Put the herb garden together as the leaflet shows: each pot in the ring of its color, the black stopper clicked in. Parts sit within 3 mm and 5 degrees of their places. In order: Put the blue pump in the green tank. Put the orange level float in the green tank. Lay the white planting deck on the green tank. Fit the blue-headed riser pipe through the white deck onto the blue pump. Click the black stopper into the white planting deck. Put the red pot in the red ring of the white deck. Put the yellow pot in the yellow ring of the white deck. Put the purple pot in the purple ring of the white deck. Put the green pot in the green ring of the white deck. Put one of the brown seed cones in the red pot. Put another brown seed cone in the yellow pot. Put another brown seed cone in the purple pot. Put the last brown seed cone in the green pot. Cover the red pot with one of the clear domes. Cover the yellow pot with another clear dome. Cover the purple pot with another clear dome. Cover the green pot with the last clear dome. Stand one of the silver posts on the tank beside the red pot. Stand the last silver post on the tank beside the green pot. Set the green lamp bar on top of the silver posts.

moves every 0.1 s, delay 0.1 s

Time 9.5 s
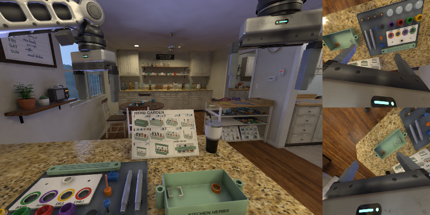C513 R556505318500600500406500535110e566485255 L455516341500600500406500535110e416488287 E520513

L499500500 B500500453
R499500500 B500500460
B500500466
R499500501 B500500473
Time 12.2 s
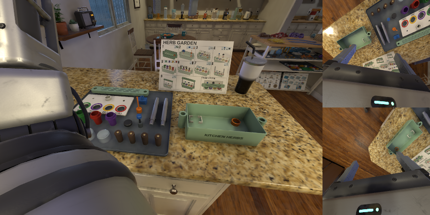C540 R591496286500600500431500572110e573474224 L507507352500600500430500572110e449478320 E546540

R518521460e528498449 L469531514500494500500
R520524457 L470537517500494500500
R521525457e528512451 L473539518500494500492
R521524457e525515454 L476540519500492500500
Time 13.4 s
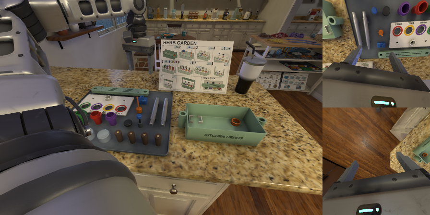C540 R616526233500600501431499572110e598492166 L480558376500600500407500537079e425507330 E546540

R502502496 L493546521500489500495
L493545521501489500500
L494543520501490500497
L495535516501492500500
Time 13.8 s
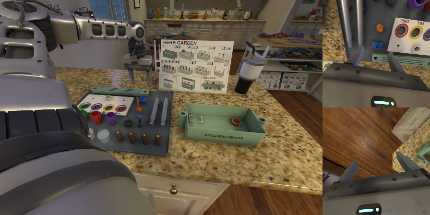C540 R617527230500600500431500572110e599494163 L476578385500600500402500521069e428512333 E546540

L497525512501494500500
L499513506500496500500
hold
hold
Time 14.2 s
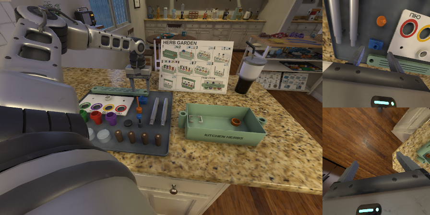C540 R617527230500600500431500572110e599494163 L475590390499600500401499511066e433514336 E546540

hold
L500509500500501499500
L501518499
L501523499500501500500
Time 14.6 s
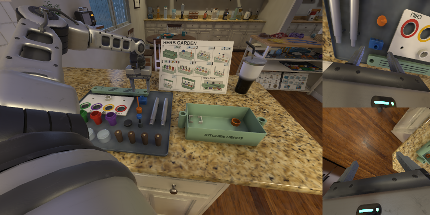C540 R617527230500600500431500572110e599494164 L475591390500600500401500512066e433514336 E546540

L501523500
L500522500
L500519500
L500511500
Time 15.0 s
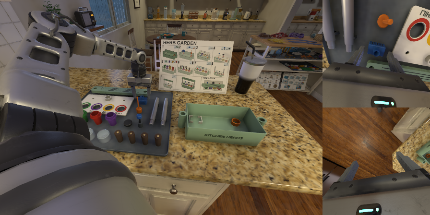C540 R617527230500600500431500572110e599494164 L475601390500600500401500512066e435516338 E546540

hold
L500500500
L500500500500500500472
hold
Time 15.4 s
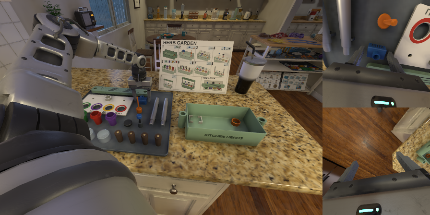C540 R617527230500600500431500572110e599494164 L475604390500600500401500512066e436517338 E546540

hold
hold
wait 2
L505489498
L512478494
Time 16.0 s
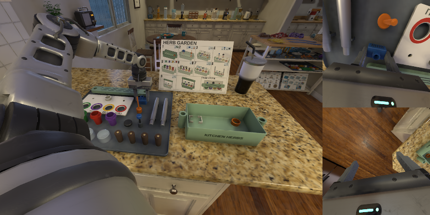C540 R617527230500600500431500572110e599494164 L475604390500600500401500512049e436517338 E546540

L524471487
L534470482
L540470479
L542472478
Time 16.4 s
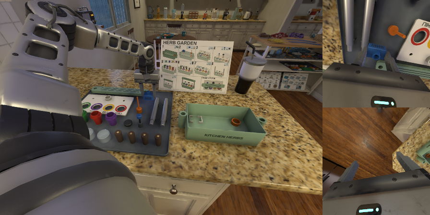C540 R617527230500600500431500572110e599494164 L487591384500600500401500512049e437512337 E546540

L543475478
L544478477
L545483476
L546486476
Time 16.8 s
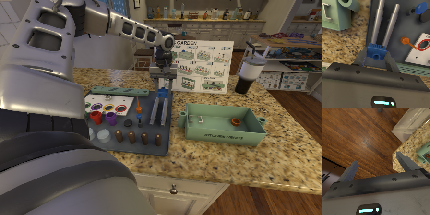C540 R617527230500600500431500572110e599494164 L506581374499600500401499512049e447503337 E546540

L547490476
L547495475
L547503476500499499500
L545512477e535508503
